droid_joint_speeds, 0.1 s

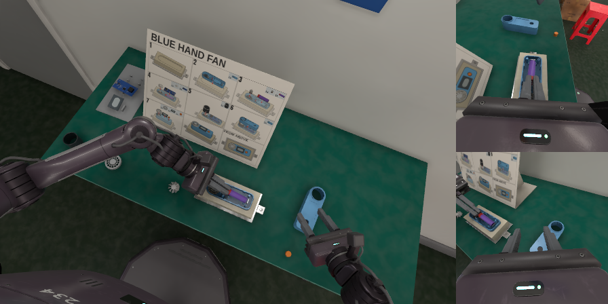R joints 44 99 -95 124 9 3 -117, 414 -292 118, 67 47 -57, 58 -82 0, 48. L joints 23 28 -44 97 -62 -11 -154, 406 -53 65, 0 -78 -63, -100 1 0, 3. Torso joints 731. Base. Camera 227 -87 776, 38 9 -92, 38 -92 6

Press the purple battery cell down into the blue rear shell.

[0.00, 0.00, 0.00, 0.00, 0.00, 0.00, 0.00, 0.57, 0.00, -0.03, -0.02, -0.01, 0.02, -0.02, 0.00, 0.94, 0.000, 0.000, 0.000, 0.00]
